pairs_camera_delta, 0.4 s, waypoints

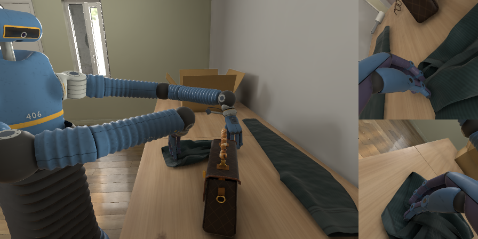R -20 160 872, 1 93 36, -23 -35 91, 16, tips 15 26 145, 23 58 142, 6 57 142, -11 57 138. L 243 134 952, 0 92 40, -23 -38 89, 9, tips 15 -33 145, 22 -55 141, 6 -58 141, -10 -55 137. Camera 1267, -2 -94 -33

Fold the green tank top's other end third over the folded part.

R: position x=+2 y=+1 z=-4 rotation rx=-0.5 ry=+0.1 rz=-0.1 grip=-8 thumb thumb_x=+0 thumb_y=+2 thumb_z=+0 index index_x=+0 index_y=-4 index_z=+0 middle middle_x=+0 middle_y=-4 middle_z=+0 ring ring_x=+0 ring_y=-5 ring_z=+0 | L: position x=+1 y=+2 z=-4 grip=-9 thumb thumb_x=+1 thumb_y=-9 thumb_z=+0 index index_x=-1 index_y=+8 index_z=-1 middle middle_x=+0 middle_y=+7 middle_z=+0 ring ring_x=+0 ring_y=+7 ring_z=+0
